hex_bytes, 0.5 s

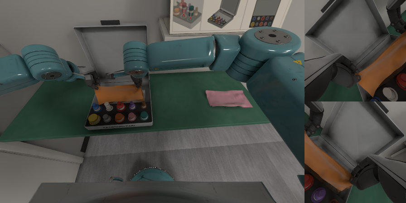R -67 348 351, -1 100 0, -7 0 100, 0, tips 17 41 122, 22 55 125, 4 55 124. L -265 349 338, 0 100 0, 7 0 -100, 0, tips 17 -43 122, 22 -57 124, 4 -54 124. Base. Camera 488, 0 81 59, 100 0 0

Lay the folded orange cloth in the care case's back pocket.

8068B89727CB7FD7FCFFF8008008008008008008008008007FD75295E84E8047FFFFF800800800800800800800800800800800800
